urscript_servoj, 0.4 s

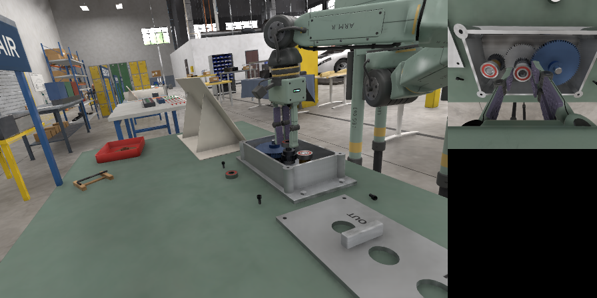R joints -48 107 70 125 65 96 -59, 566 -117 954, 0 -1 -100, -37 -93 1, 33. Torso joints 614. Base. Camera 1070 247 1139, -60 -74 -30, -75 65 -12
servoj([-0.8399, 1.8647, 1.2250, 2.1767, 1.1299, 1.6670, -1.0298])
rq_move(185)
set_torso([0.614])
set_base([0.000, 0.000, 0.0000])

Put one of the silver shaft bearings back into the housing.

servoj([-0.8169, 1.7974, 1.2104, 2.1829, 1.1712, 1.7177, -0.6708])
rq_move(255)
